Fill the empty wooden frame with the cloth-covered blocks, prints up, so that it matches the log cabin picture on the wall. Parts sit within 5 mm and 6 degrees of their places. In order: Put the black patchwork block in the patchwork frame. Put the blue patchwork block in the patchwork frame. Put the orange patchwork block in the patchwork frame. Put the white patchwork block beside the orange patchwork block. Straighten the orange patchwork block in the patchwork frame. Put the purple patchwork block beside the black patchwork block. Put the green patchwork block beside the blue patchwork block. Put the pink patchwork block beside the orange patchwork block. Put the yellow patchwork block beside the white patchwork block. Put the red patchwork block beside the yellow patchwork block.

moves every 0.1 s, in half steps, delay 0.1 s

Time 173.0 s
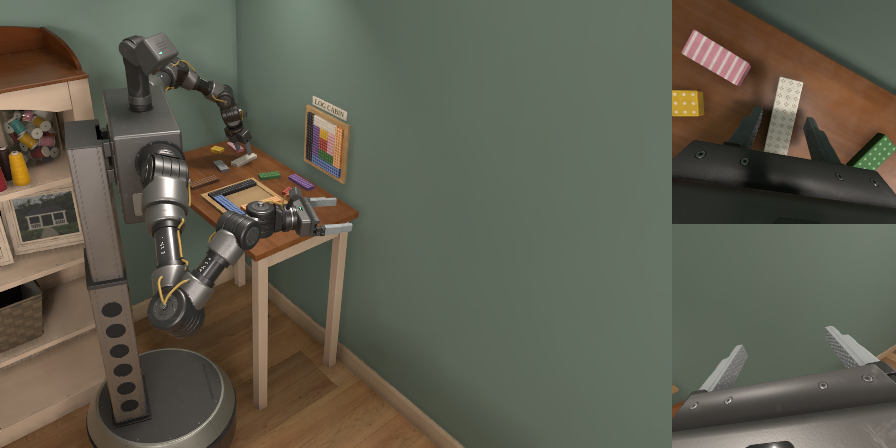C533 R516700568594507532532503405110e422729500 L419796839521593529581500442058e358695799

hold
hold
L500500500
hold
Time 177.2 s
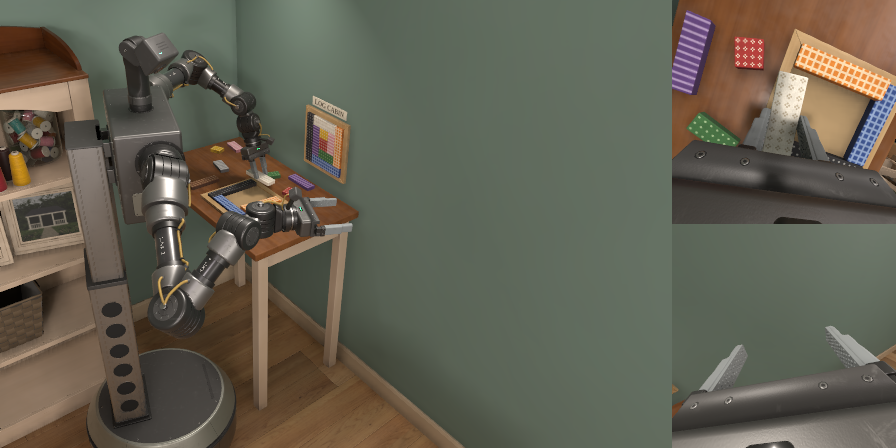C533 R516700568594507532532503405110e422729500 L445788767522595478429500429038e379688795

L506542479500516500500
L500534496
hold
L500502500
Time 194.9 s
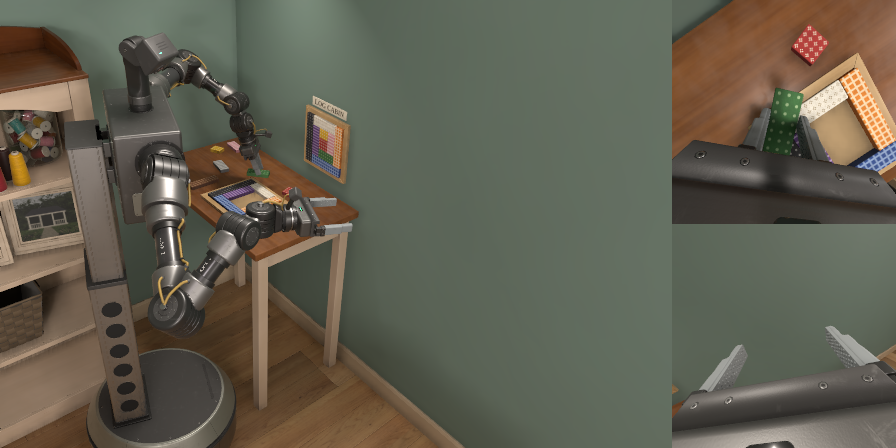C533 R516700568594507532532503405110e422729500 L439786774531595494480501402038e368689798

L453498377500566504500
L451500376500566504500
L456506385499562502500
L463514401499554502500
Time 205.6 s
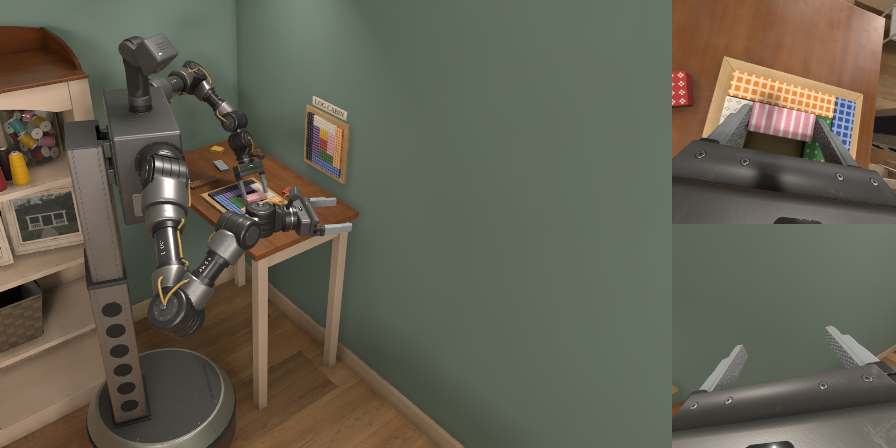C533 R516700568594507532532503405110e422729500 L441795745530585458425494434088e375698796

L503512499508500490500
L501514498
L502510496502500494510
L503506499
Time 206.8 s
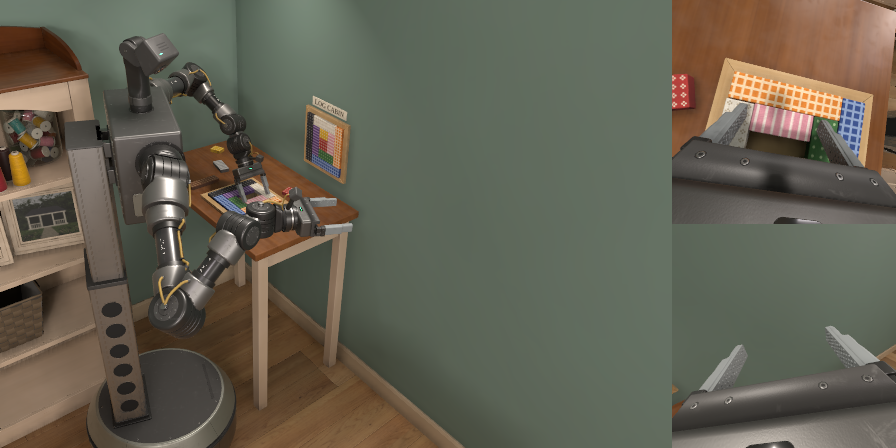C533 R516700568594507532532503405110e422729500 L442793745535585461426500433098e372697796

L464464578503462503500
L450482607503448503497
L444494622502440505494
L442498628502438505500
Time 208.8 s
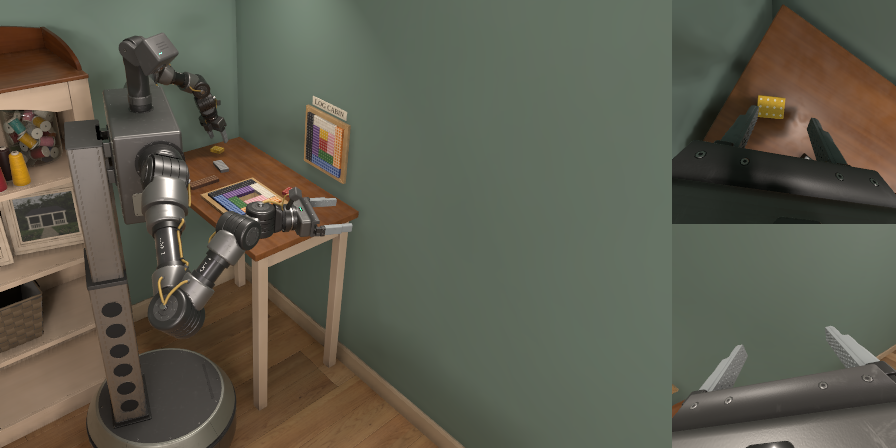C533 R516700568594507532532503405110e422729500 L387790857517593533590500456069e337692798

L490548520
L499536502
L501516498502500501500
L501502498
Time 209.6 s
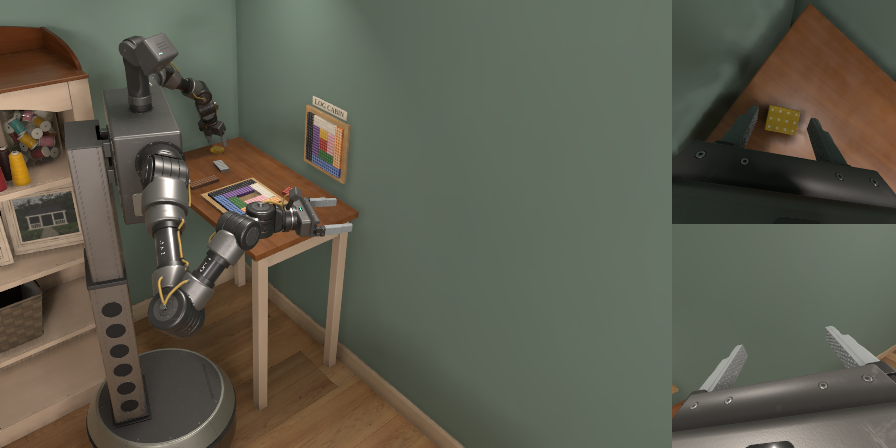C533 R516700568594507532532503405110e422729500 L386797860514593534592500460069e343695798

L501528498
L501518498
L501508498
hold
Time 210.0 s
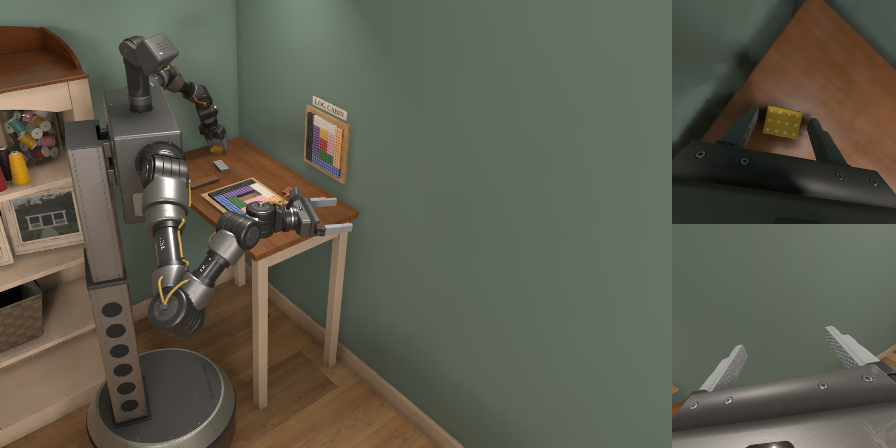C533 R516700568594507532532503405110e422729500 L386801860515593533592500460069e345697798

hold
L500500500500500500466
hold
hold
hold
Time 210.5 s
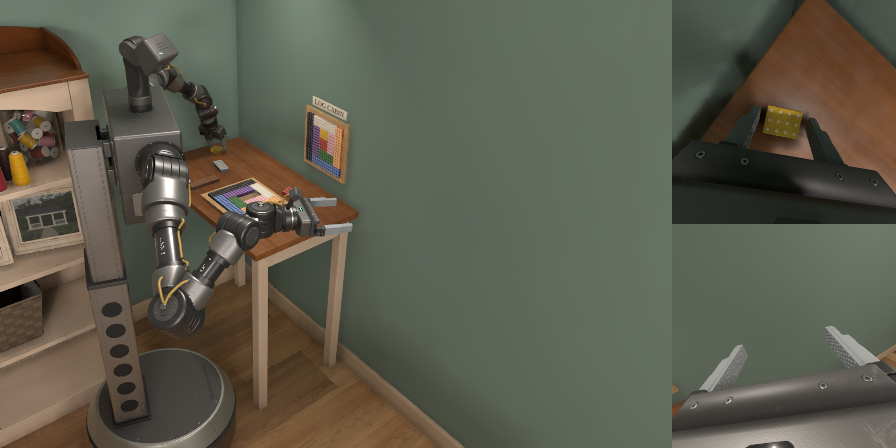C533 R516700568594507532532503405110e422729500 L386801860515593533592500460050e345697798

hold
hold
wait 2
L500470500
L502440494
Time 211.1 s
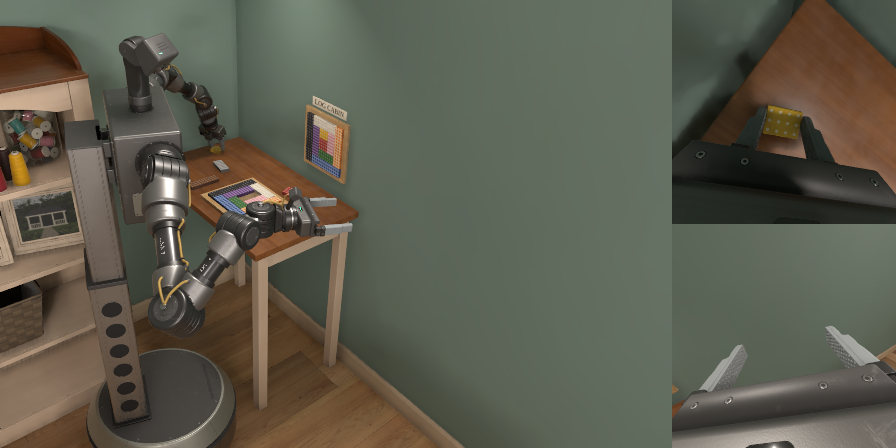C533 R516700568594507532532503405110e422729500 L386800860515593533592500460048e344697798

L515420469500504500500
L531420439502508501500
L549444410501512503500
L560476390500514504500
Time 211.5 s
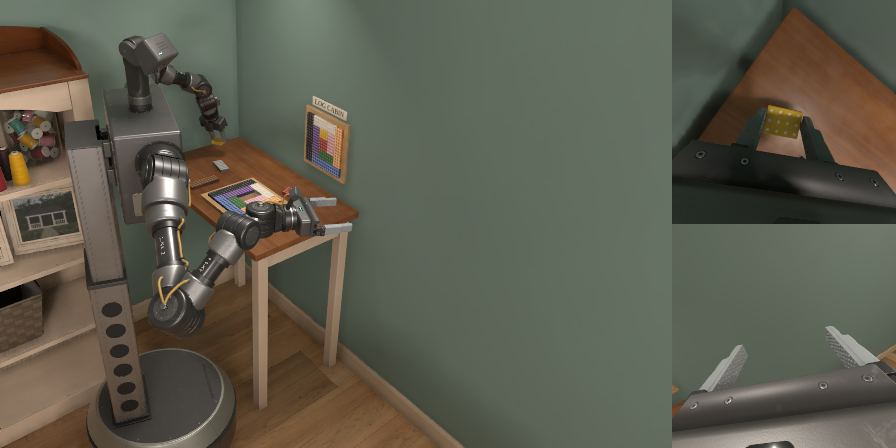C533 R516700568594507532532503405110e422729500 L391786850516593534590501456048e334691797

L566496380500516504500
L567502376501516503500
L567500376501516503500e540494508
L566500374501516503500e555492509
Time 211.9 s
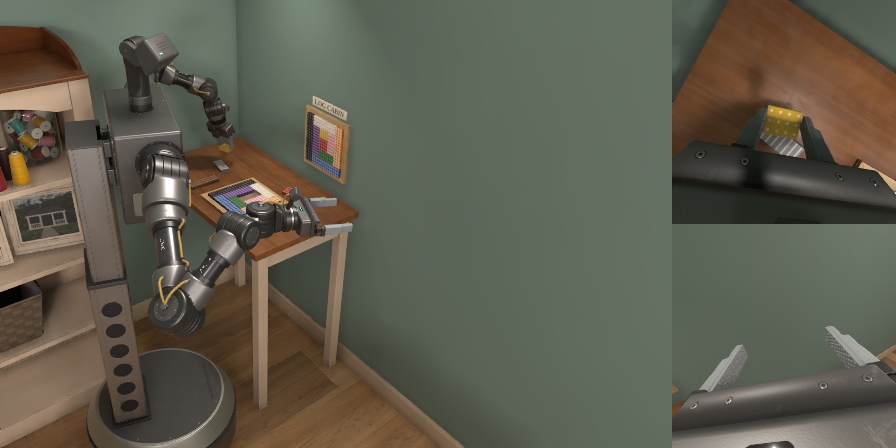C533 R516700568594507532532503405110e422729500 L403785826517593533585503447048e338691798

L566498375501516503500
L566500375500516504500
L567500378500516504500
L566500380501516503500
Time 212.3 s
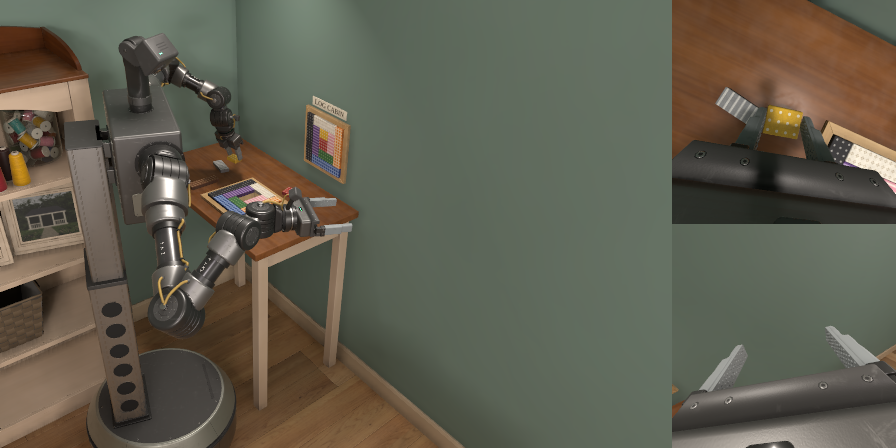C533 R516700568594507532532503405110e422729500 L416785802518593532578506438048e353690799

L566498380501514503500e624496492
L565498377501514503500e638494478
L567498378503516503500e649496468
L563502381503516503500e648500454
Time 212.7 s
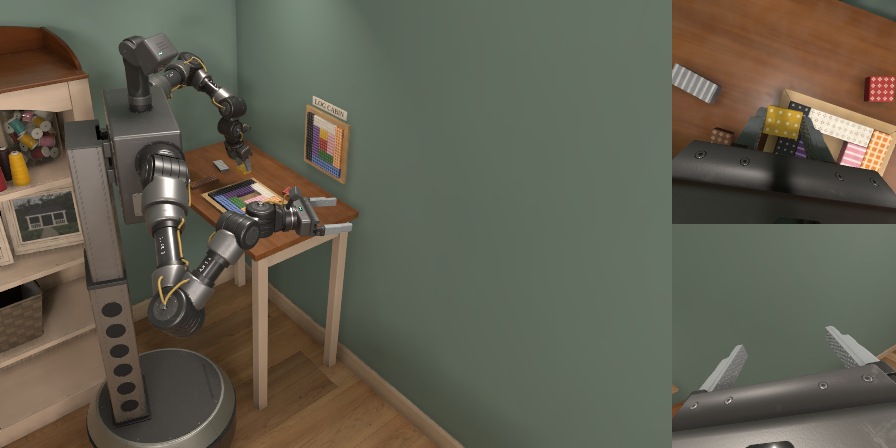C533 R516700568594507532532503405110e422729500 L429784778520593532572508431048e379689795

L557510391501514503500
L549522405501512503500
L533538440
L515546474
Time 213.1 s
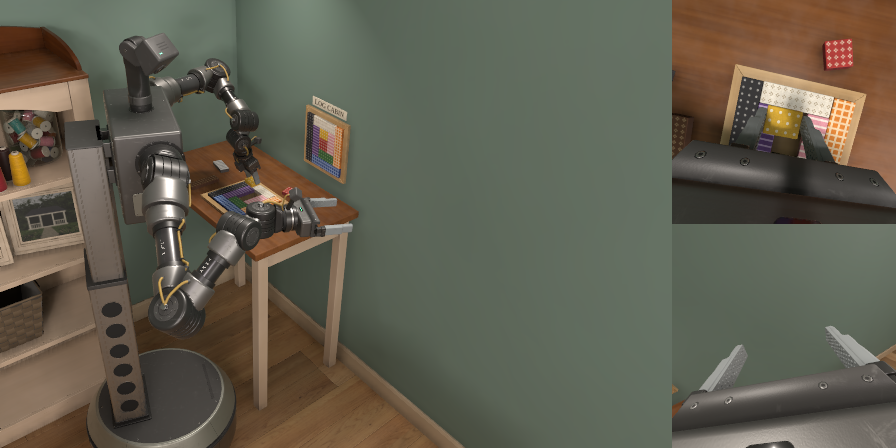C533 R516700568594507532532503405110e422729500 L438788760521593531566510425048e401693785

L502534494
L497516501
hold
hold
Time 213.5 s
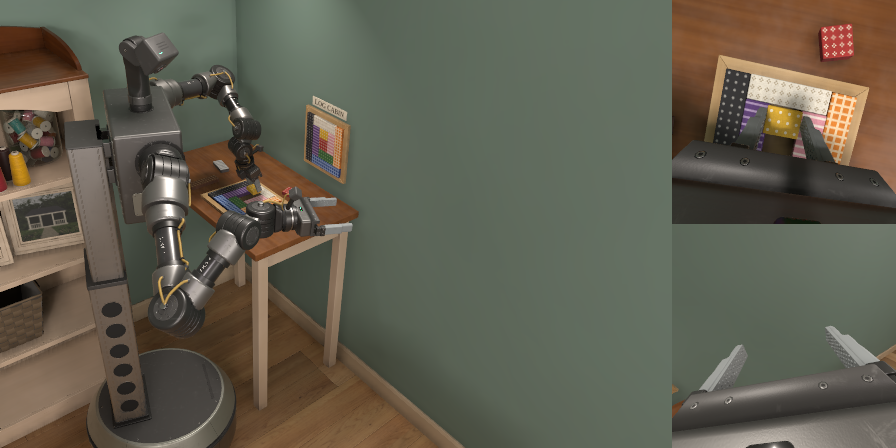C533 R516700568594507532532503405110e422729501 L438793759521593531566510425048e402696785

hold
hold
L500508500
L500516500
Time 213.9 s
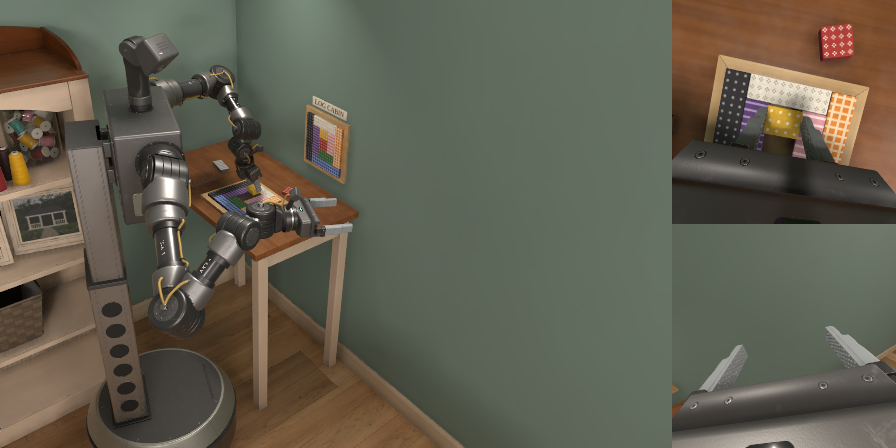C533 R516700568594507532532503405110e422729501 L439793759521593531566510425048e402696785

L503516499
L503510497498502499500
L503510497490502492500
L501514503484500487500
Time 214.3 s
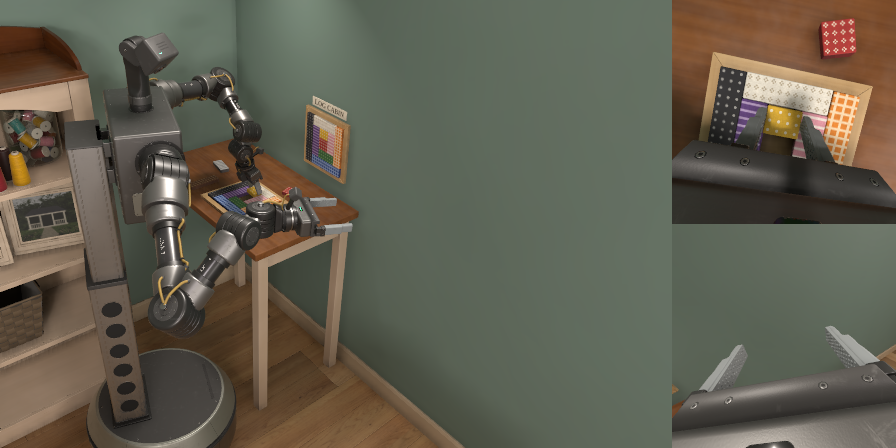C533 R516700568594507532532503405110e422729500 L439796759522593529565508425048e400699785

L502512505486500488500
L502510505494500493510
hold
hold
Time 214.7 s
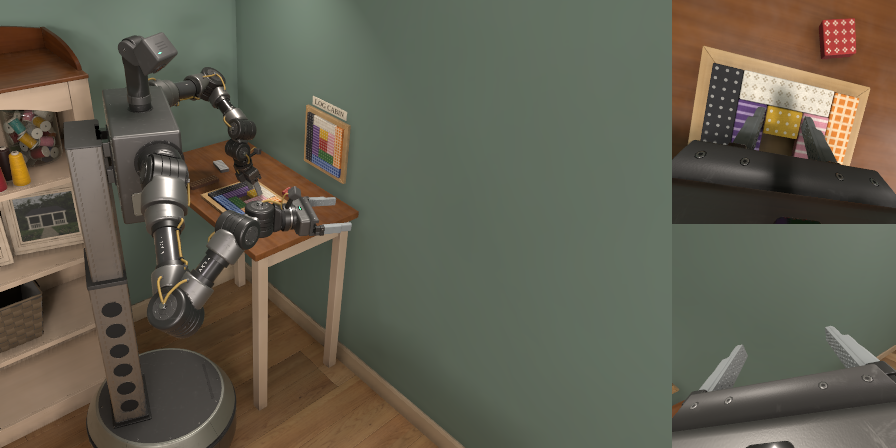C533 R516700568594507532532503405110e422729501 L439798760528593523566499425058e393701789

hold
hold
hold
L500500500
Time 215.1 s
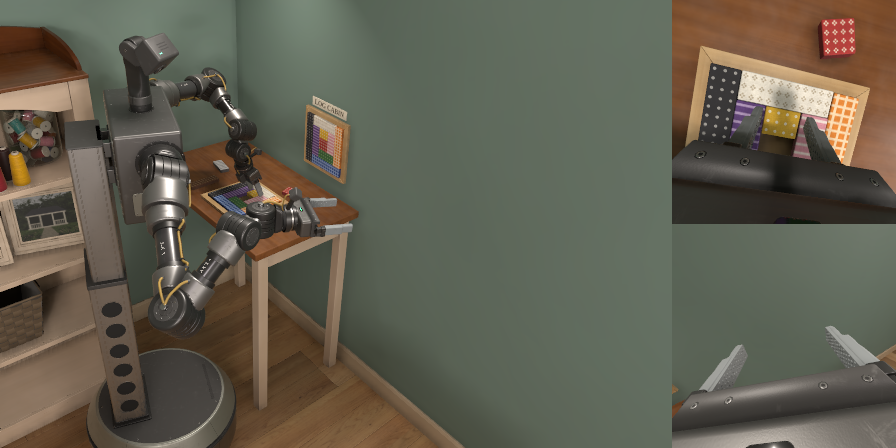C533 R516700568594507532532503405110e422729501 L439798760528593523566499425058e393701789

hold
hold
hold
L504476502
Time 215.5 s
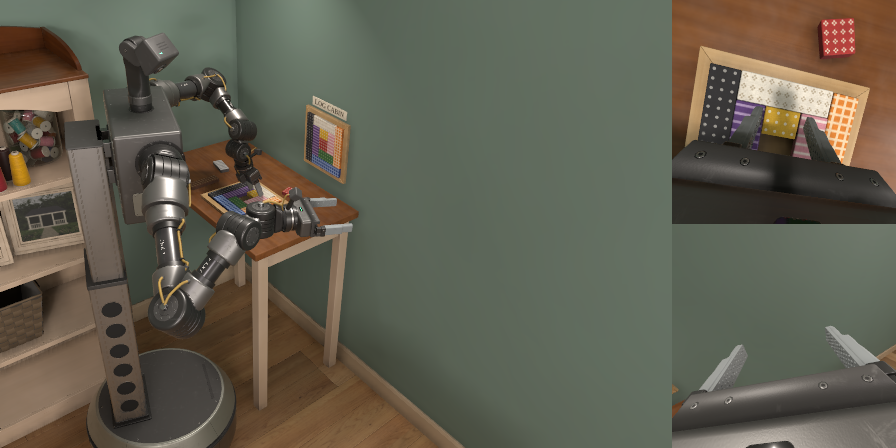C533 R516700568594507532532503405110e422729500 L440798759528593523566500424058e393701789

L515456506500496500504e515464495
L553456519500486500500
L589474532499476502507
L611488541498470504500
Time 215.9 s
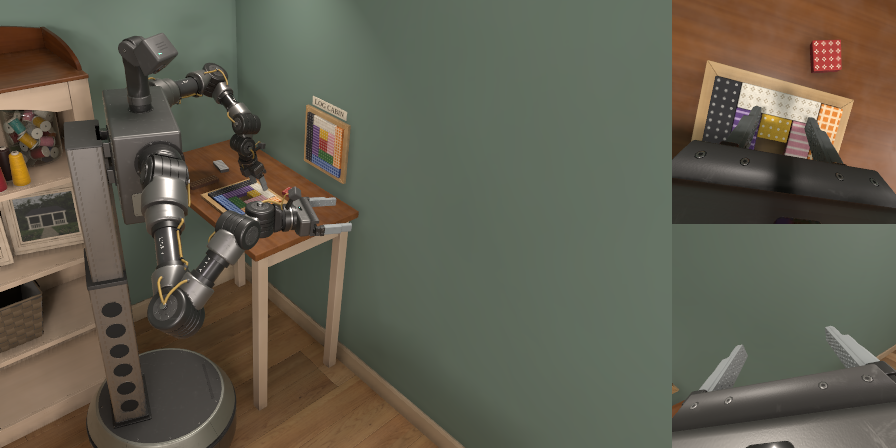C533 R516700568594507532532503405110e422729500 L448791763525593525571500430065e398695787

L616494543499468502500
L610502542499470502500
L597510537500474500500e569508448
L564526524500482500500
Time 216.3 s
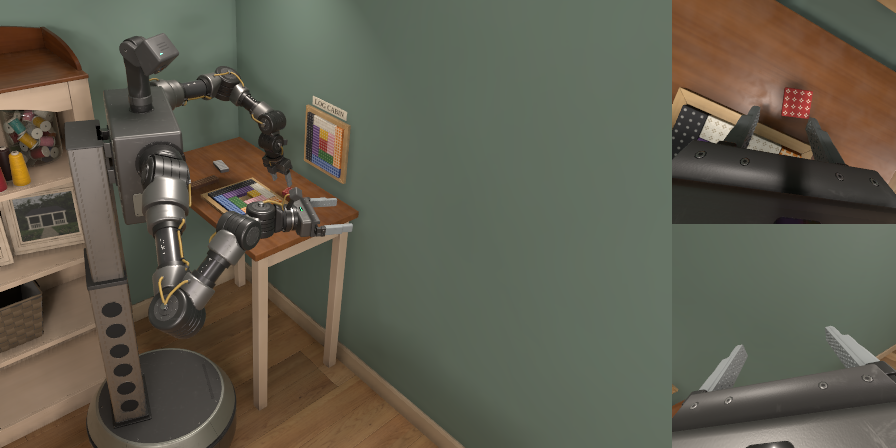C533 R516700568594507532532503405110e422729500 L470792770518594529584500446065e412696778

L530536510500492500503
L507532503
hold
L499504502501500498500
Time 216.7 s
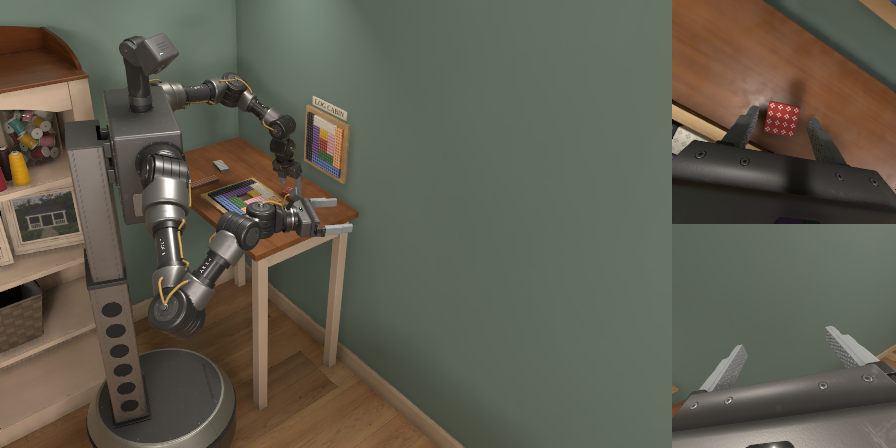C533 R516700568594507532532503405110e422729500 L474797772517594529586501449068e416699774

hold
hold
hold
hold
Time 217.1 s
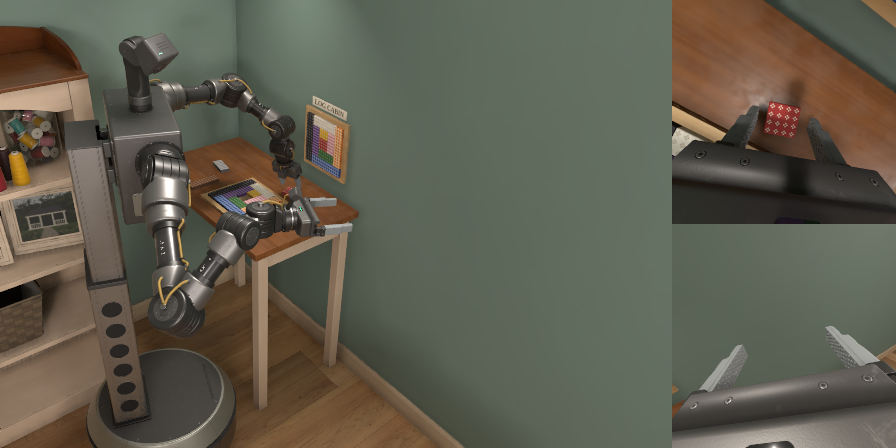C533 R516700568594507532532503405110e422729500 L474797772517594530586500449068e415699774

hold
L499512502
L500524500
L498526499
L500516500
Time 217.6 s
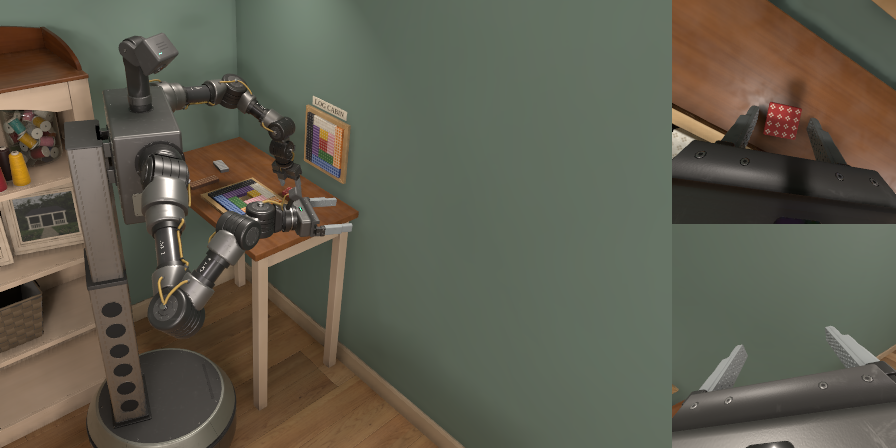C533 R516700568594507532532503405110e422729500 L474800772517594530586500449068e416701774

L499508502
hold
hold
L500500500500500500467
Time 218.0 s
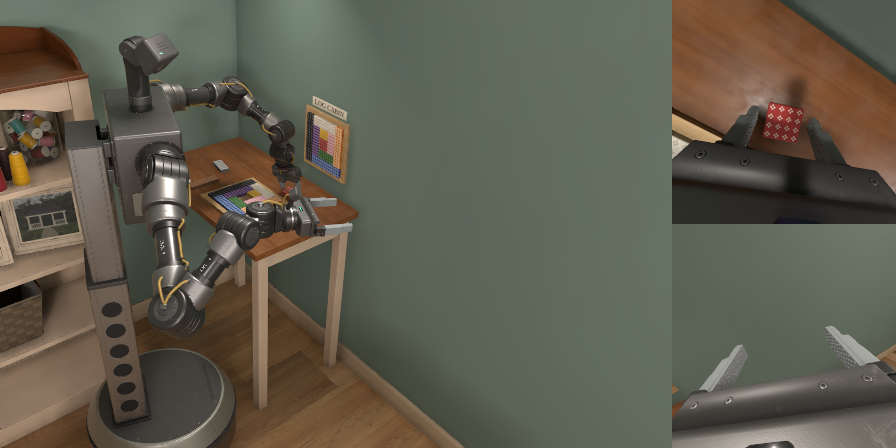C533 R516700568594507532532503405110e422729500 L474801772517594530586500449068e416702773

hold
hold
hold
hold
hold
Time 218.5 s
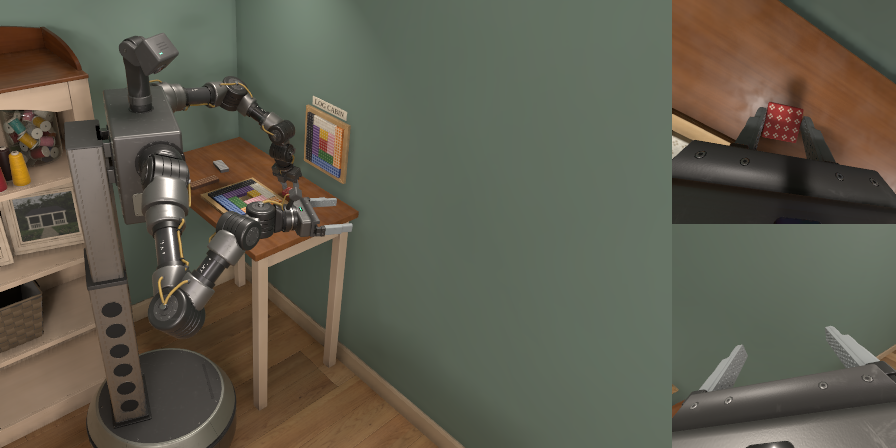C533 R516700568594507532532503405110e422729500 L474801772517594530586500449048e416702773

hold
hold
L500472500
L494444498
L469426485499506502500
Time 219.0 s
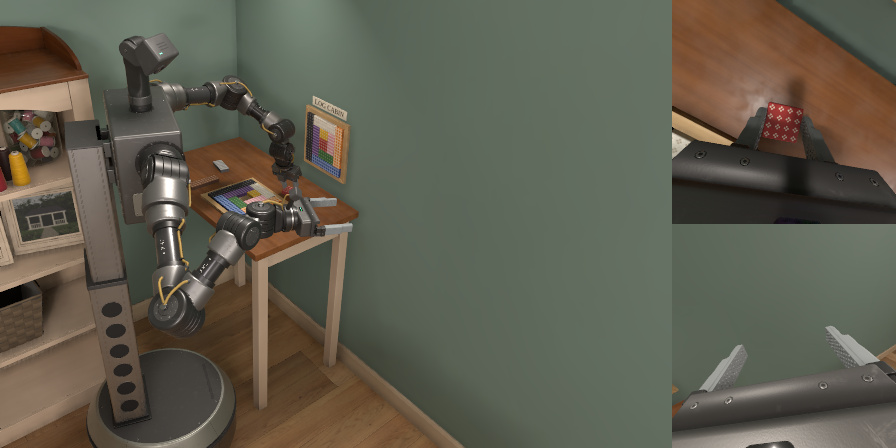C533 R516700568594507532532503405110e422729500 L474796772518594530586500449048e415699775

L437434470498512506500
L406454455498520510500
L387478448497524512500e457478532
L376494443497526512500e459486527
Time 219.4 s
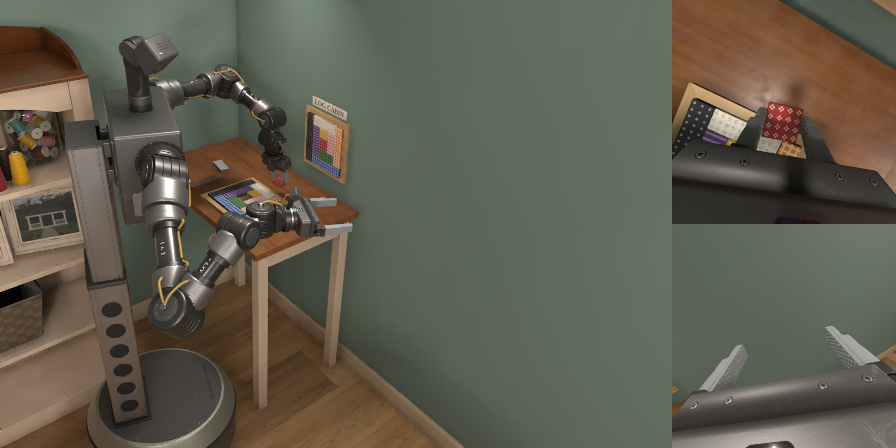C533 R516700568594507532532503405110e422729500 L458787764517595527579503439048e407692782

L377498442497526512500e473476519
L383502444497524512500e485478511
L394510448499522513500e496494505
L425526466499516508500e497514503
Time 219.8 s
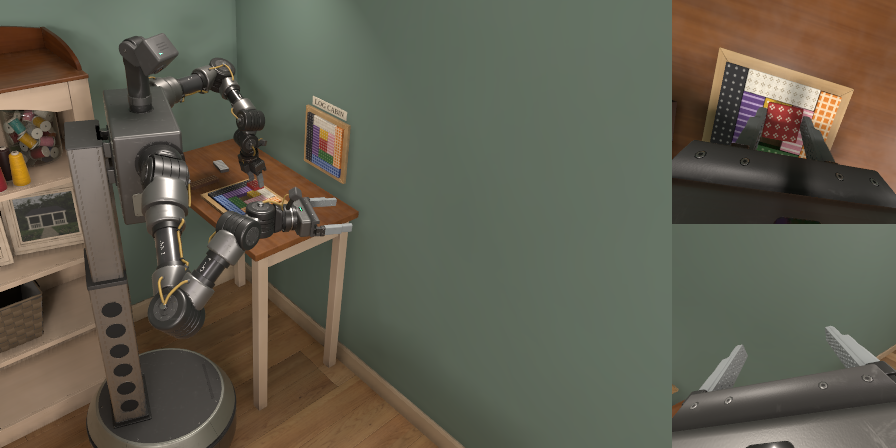C533 R516700568594507532532503405110e422729500 L436787754514596524568508427048e403689784

L460538482e500528496
L483534495499502502500e501524498
L496514498e501512498
hold
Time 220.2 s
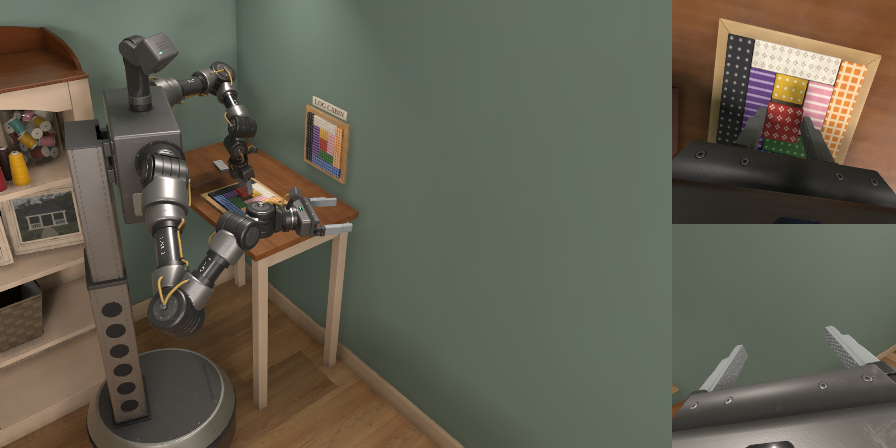C533 R516700568594507532532503405110e422729501 L430792752513597523565509425048e403693784

hold
hold
L499510502
L499518502499502502500
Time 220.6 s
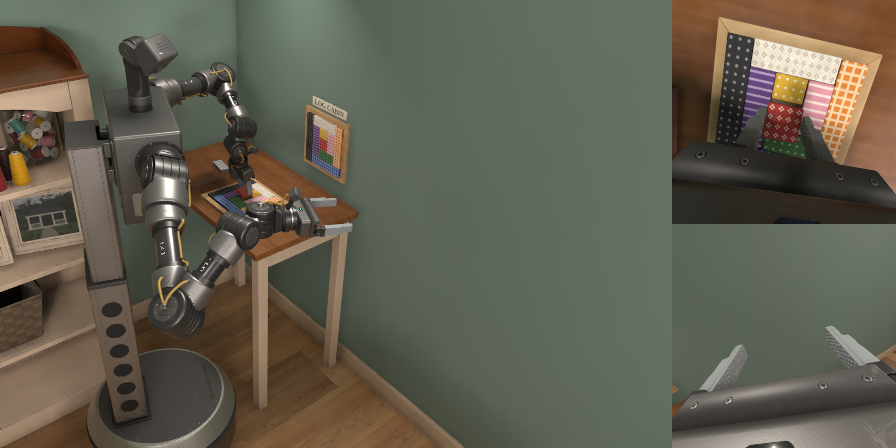C533 R516700568594507532532503405110e422729500 L430793752513596523565509425048e403694784

L504518502
L506510500501500498500
L504510500500500485500
L500516500500500472500
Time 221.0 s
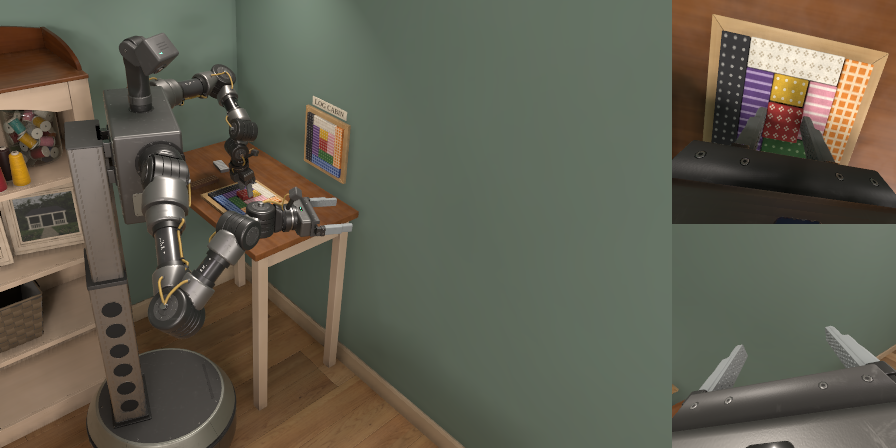C533 R516700568594507532532503405110e422729500 L431796752515596523565507424048e402696784

L496516500499500476500
L497512501501498487510
hold
L503502497500500500500
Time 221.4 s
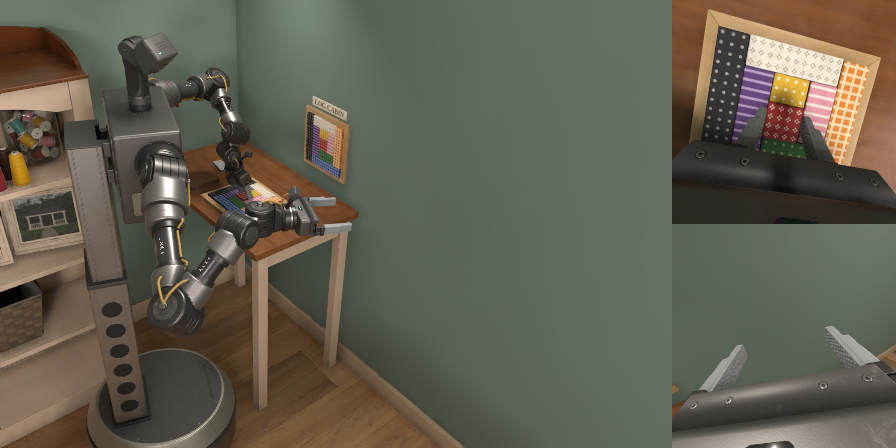C533 R516699569594507532532503405110e422729500 L431798752526594523566500425056e397700787

hold
L498500499
hold
hold
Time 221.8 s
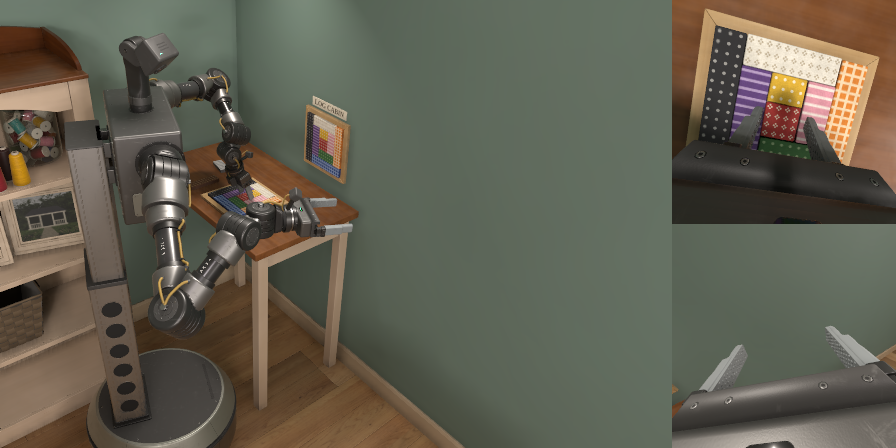C533 R516700568594507532532503405110e422729500 L431798752526594523566500425058e397700787

hold
hold
hold
L500478500500500500503
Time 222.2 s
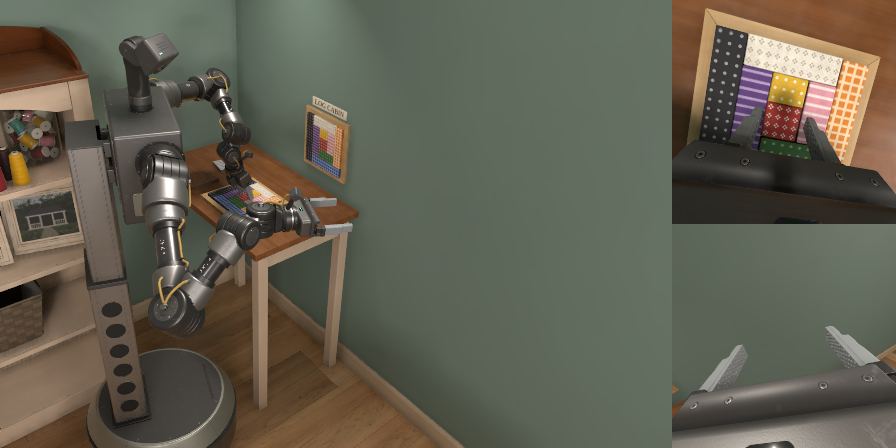C533 R516700568594507532532503405110e422729500 L431798752526594523566500425058e397700787

L499454502500500500517
L502424501501500498500
L502406501503500497528e513426499
L502396501507500492500e525404486
